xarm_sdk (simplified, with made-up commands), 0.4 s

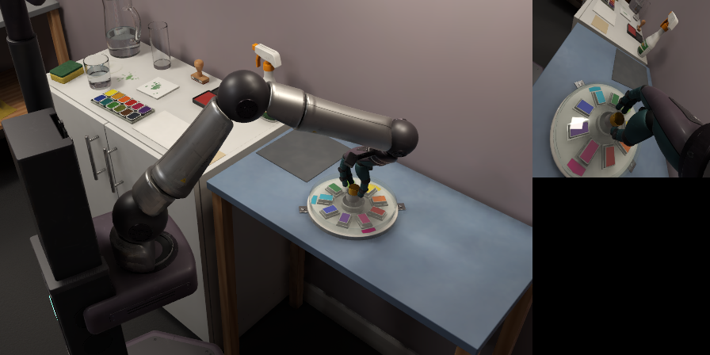R 568 -79 71, 1 0 -100, 1 100 0, 35, tips 15 22 124, 24 72 125, 6 72 126, -10 40 66, -21 39 60. Base. Camera -180 -966 1006, 39 68 -62, 87 -50 0
arm.set_servo_cartesian([567.6, -79.2, 70.6, -179.9, 0.6, 179.2])
arm.set_gripper_position(312)
arm.move_thumb(14.8, 21.7, 124.3)
arm.move_index(24.0, 72.0, 125.4)
arm.move_middle(6.4, 71.9, 125.6)
arm.move_ring(-9.7, 39.7, 66.0)
arm.move_little(-21.2, 39.4, 59.6)
base.move(0.0, 0.0, 0.0)

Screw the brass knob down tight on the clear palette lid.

arm.set_servo_cartesian([567.0, -79.6, 69.9, -180.1, -0.1, 224.6])
arm.set_gripper_position(237)
arm.move_thumb(14.8, 26.7, 124.3)
arm.move_index(24.0, 67.0, 125.4)
arm.move_middle(6.4, 65.9, 125.6)
arm.move_ring(-9.7, 39.9, 65.2)
arm.move_little(-20.9, 39.2, 60.1)
base.move(0.0, -0.2, 0.0)
